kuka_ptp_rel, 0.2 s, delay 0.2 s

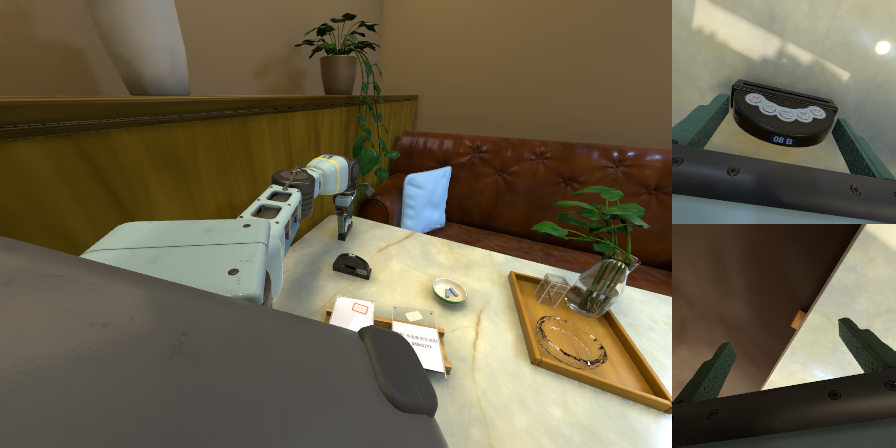R joints 117 46 -60 97 88 -116 48, 538 -287 195, 0 0 -100, 0 100 0, 110. L joints 120 81 -93 34 96 -85 -77, 347 822 49, 0 -1 -100, -49 -87 0, 110. Torso joints 292. Base. Head 79 30. Camera 166 89 478, 17 85 -50, 98 -19 0

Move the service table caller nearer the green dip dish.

L: PTP_REL {A1 -0.28, A2 -0.10, A3 -0.04, A4 -0.18, A5 0.26, A6 0.19, A7 -0.10}
